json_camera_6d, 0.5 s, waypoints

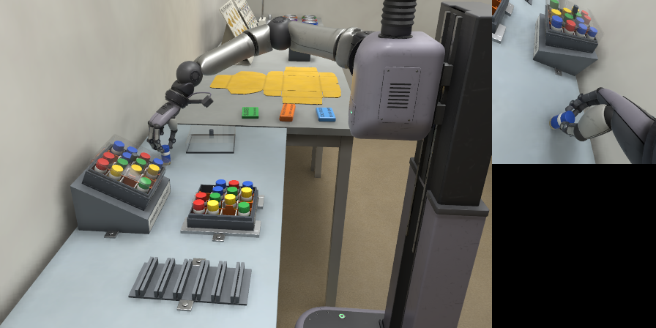R -215 -47 1207, 0 90 43, -77 28 -57, 17, tips 12 25 104, 20 54 105, 5 55 105, -9 34 53. Base. Camera 533, 0 -90 -43
{"arm": {"position": [-0.215, -0.047, 1.207], "rotation": [0.633, 0.332, -0.699, -0.774, 0.278, -0.569], "gripper": 0.017, "thumb": [0.012, 0.025, 0.104], "index": [0.020, 0.054, 0.105], "middle": [0.005, 0.055, 0.105], "ring": [-0.009, 0.034, 0.053]}, "base": [0.000, 0.000, 0.000]}

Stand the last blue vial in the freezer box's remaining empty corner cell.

{"arm": {"position": [-0.187, -0.058, 1.149], "rotation": [0.633, 0.332, -0.699, -0.774, 0.277, -0.569], "gripper": 0.002, "thumb": [0.014, 0.034, 0.101], "index": [0.019, 0.049, 0.104], "middle": [0.005, 0.051, 0.104], "ring": [-0.009, 0.034, 0.050]}, "base": [0.000, 0.000, 0.000]}
